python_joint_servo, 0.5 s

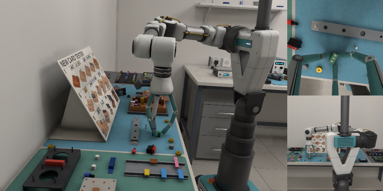R joints 101 -8 -103 63 -78 81 13, 515 222 20, 0 -1 -100, -55 -84 0, 31, tips 0 -22 200, 19 11 199, -19 11 200. Torso joints 290. Base. Camera 739 961 398, -21 -93 -31, -98 20 6
arm.servo_j([1.768, -0.138, -1.793, 1.105, -1.368, 1.415, 0.220])
arm.gripper.move(0.031)
arm.move_thumb(0.000, -0.022, 0.200)
arm.move_index(0.019, 0.011, 0.199)
arm.move_middle(-0.019, 0.011, 0.200)
torso.move(0.290)
base.move(0.000, 0.000, 0.000)

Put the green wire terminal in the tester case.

arm.gripper.move(0.003)
arm.move_thumb(0.000, -0.011, 0.198)
arm.move_index(0.009, 0.005, 0.197)
arm.move_middle(-0.008, 0.004, 0.197)
